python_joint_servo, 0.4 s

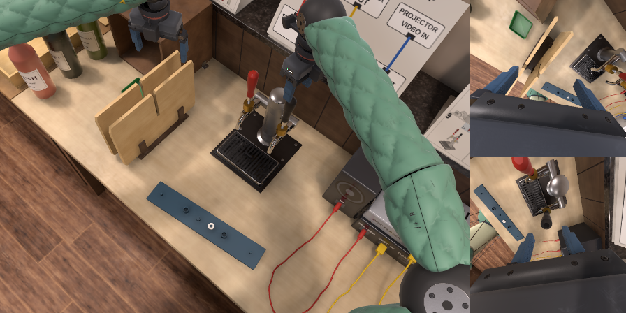R joints -42 142 50 84 126 -88 154, 837 -313 378, 0 0 -100, 85 -53 0, 55. L joints 115 23 -99 76 -68 97 -127, 874 42 342, 0 0 -100, 0 -100 0, 110. Torso joints 573. Base. Camera 269 -274 1073, 45 7 -89, 27 -96 6
right.servo_j([-0.733, 2.479, 0.868, 1.471, 2.195, -1.539, 2.693])
right.gripper.move(0.055)
left.servo_j([2.012, 0.399, -1.723, 1.335, -1.190, 1.685, -2.214])
left.gripper.move(0.110)
torso.move(0.573)
base.move(0.000, 0.000, 0.000)

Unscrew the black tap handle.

right.servo_j([-0.752, 2.473, 0.852, 1.506, 2.183, -1.492, 2.709])
right.gripper.move(0.043)
left.servo_j([2.012, 0.398, -1.723, 1.334, -1.190, 1.685, -2.214])
base.move(0.000, 0.000, -0.001)
